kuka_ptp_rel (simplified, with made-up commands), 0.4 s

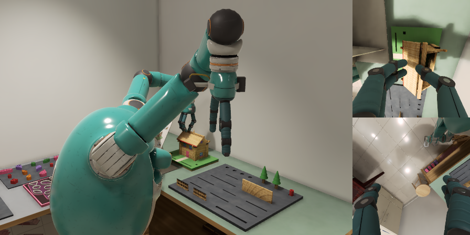R joints 143 16 84 86 49 115 3, 307 -437 525, 0 0 -100, 0 100 0, 126, tips 0 -75 146, 12 74 147, -12 74 147. L joints 85 113 -100 71 -62 80 10, 276 693 171, -7 -8 -99, 77 63 -11, 16, tips 0 17 146, 12 -16 146, -12 -16 146. Torso joints 473. Base. Camera 200 -1184 789, 1 96 -28, 100 -1 0

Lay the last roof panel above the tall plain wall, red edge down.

L: PTP_REL {A1 0.14, A2 -0.09, A3 0.41, A4 -0.58, A5 -0.15, A6 0.69, A7 -0.19}
L: GRIP(16.3)
